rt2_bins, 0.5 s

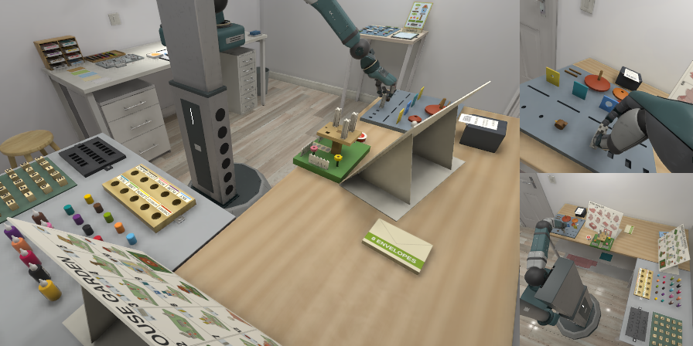R 363 -690 874, 34 -2 -94, -5 -100 1, 7, tips 16 32 124, 16 64 125, 7 43 74. Base. Camera -862 -1003 1357, 60 51 -62, 63 -77 -2

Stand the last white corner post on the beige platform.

0 128 128 128 128 128 128 254 128 132 127 128 124 127 128 128 127 128 128 128
